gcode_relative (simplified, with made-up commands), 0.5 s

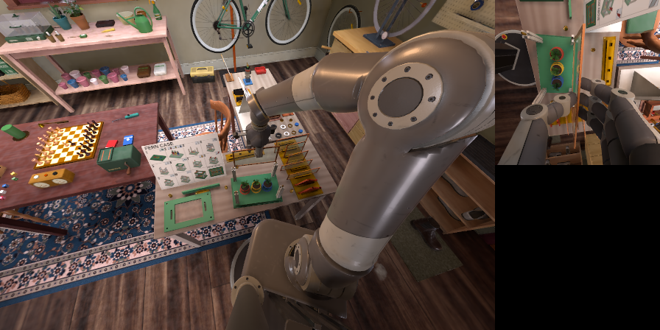R 465 266 325, 10 4 -99, 90 42 11, 0, tips 0 -12 175, 30 9 178, 0 9 178, -30 8 178. Base. Head 16 58. Camera 6 176 947, 50 15 -85, 28 -96 0

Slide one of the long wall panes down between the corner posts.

G91 G1 X1.4 Y0.2 Z-19.3 A1.5 B-0.1 C0.0 S0.0
